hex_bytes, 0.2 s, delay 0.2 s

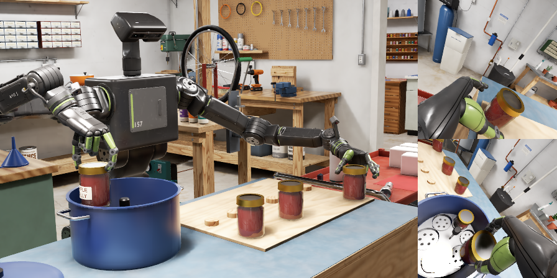R -274 270 1234, 0 100 0, 96 0 -29, 64, tips 15 7 125, 24 86 126, 7 86 125, -10 43 56, -22 42 50. L 466 422 1708, -31 44 -84, -94 0 34, 96, tips 15 11 123, 24 -103 125, 7 -104 126, -10 -40 66, -22 -39 60. Base. Camera 1383, 0 17 98, 100 3 0

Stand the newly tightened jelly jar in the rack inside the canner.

7FE7FC9C48008008007CE8008008008008008008008008008008008008008008008047F98E2800800800000800800800800800800800800800800800800800800800800800800
